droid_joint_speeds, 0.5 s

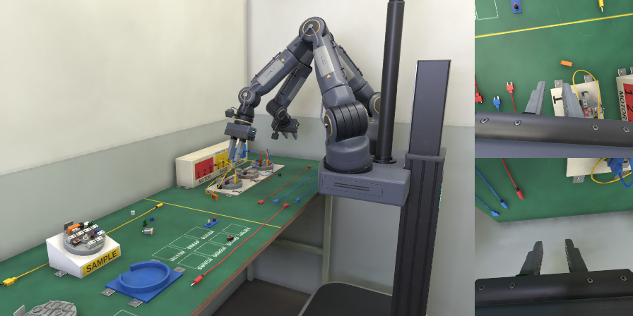R joints -47 53 -31 108 -44 64 -35, 411 -213 157, 1 -77 -64, 100 1 0, 34. L joints -54 51 -66 113 9 34 70, 444 255 156, 12 34 -93, 97 -24 4, 26. Torso joints 535. Base. Camera -229 1386 483, 49 -84 -24, -87 -50 -1

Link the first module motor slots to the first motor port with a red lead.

[-0.05, 0.06, 0.08, -0.10, 0.09, 0.11, 0.02, 0.69, 0.12, 0.09, -0.25, 0.05, -0.02, 0.06, 0.13, 0.77, 0.000, 0.000, 0.000, 0.000]
